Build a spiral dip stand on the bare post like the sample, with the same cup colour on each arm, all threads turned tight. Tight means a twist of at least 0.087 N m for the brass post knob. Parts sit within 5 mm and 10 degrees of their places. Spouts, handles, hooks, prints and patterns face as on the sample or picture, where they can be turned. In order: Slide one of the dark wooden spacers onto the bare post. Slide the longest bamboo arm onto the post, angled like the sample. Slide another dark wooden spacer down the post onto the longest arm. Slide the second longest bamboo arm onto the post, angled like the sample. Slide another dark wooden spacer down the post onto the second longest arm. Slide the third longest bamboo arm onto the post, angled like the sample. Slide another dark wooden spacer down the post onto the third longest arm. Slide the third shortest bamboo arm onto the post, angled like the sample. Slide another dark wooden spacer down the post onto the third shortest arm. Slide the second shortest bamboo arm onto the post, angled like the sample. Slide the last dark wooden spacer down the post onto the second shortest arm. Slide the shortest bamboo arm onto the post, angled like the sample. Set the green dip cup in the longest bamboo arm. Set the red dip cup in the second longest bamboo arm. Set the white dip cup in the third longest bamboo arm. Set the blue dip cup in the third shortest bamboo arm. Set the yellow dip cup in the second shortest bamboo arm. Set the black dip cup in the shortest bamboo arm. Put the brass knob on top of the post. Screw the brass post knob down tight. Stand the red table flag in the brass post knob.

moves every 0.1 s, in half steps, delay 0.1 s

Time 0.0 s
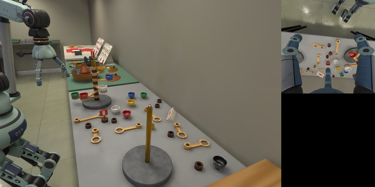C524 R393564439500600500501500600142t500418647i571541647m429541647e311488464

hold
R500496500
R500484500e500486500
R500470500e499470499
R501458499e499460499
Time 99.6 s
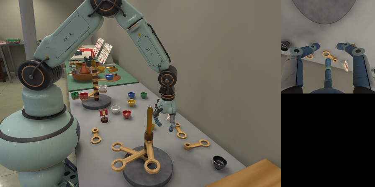C524 R534613417509599510469494595053t500466647i530518647m470518647e472485414

R603544502487446504500
R598546502490454504500
R581550498491466503500
R558550498494476503500
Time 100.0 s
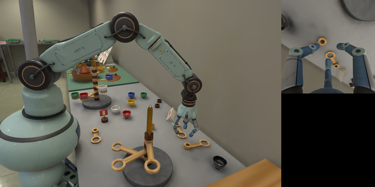C524 R559623418502600502431500573053t500466647i530518647m470518647e487506416

R531540498
R511528500500496500500
R501514499
hold
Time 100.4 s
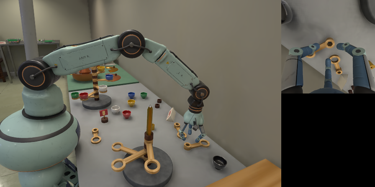C524 R565631417500600500426500567053t500466647i530518647m470518647e492520416

hold
hold
hold
R499512501
R496524501
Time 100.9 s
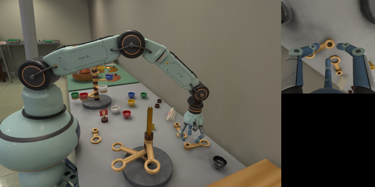C524 R564631417500600500426500567053t500466647i530518647m470518647e492520416

R493536501
R493542501
R496538501
R500528500
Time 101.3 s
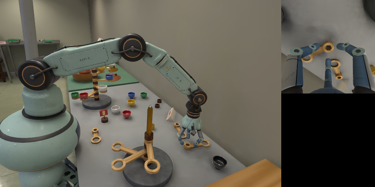C524 R563639417500600500426500567053t500466647i530518647m470518647e494524416

R500522500
R500516500
R500508500
hold
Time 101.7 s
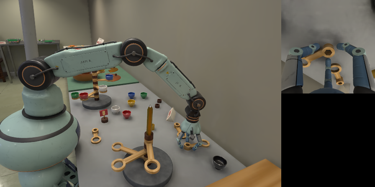C524 R563643417500600500426500567053t500466647i530518647m470518647e494528416

hold
hold
R500500500500502500500t500512500i490493500m511494500
hold
Rt500513500i489493500m511494500
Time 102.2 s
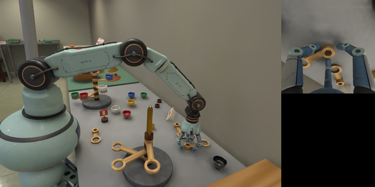C524 R563644417500600500426500567049t500468647i528516647m472517647e495528416

Rt500503499i496498499m504497499
Rt500506497i492495496m508495496
R500498500t500510495i487493493m512493493
R500484500t500511496i487492494m513493494
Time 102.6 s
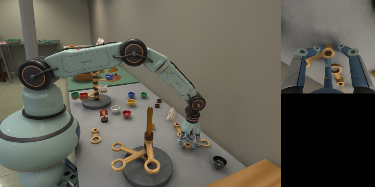C524 R563644417500600500426500568029t500477646i520511647m480511647e495528416

R499466499
R492438494500504500500t500508497i490494496m509495496
R482414490500508500500
R472402482500514500500m510494496
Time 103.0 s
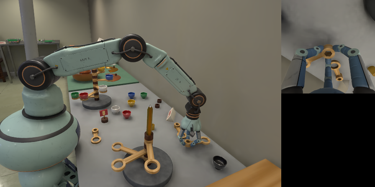C524 R562637417500600500427500569028t500478646i519511646m481511646e493522416

R464402476499518501500i489494495
R458402473500520503500t500510496i488493494m511493495
R456406473500522503500t500511495i486492493m513492493
R454406472500524500500i486491493m514492493
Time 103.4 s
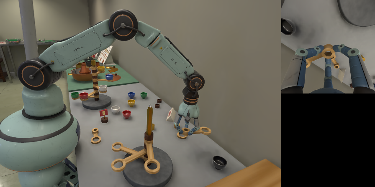C524 R555616412500600500436500577028t500479646i519511646m481511646e484502414

R453408470500524500500
R453408470500524503500
R451408469500524503500
R451410469500524503500
